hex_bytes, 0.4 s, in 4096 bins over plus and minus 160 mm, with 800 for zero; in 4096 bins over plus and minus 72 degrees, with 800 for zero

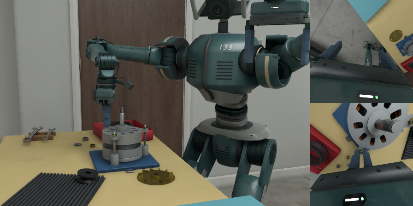R -164 261 1145, 0 100 0, -6 0 -100, 12. L 266 25 749, 0 100 0, -78 0 62, 110. Base. Camera 381, 0 17 99, 100 -1 0

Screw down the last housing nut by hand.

8018008007FF7F4D26FFF800800800800800800000800800800
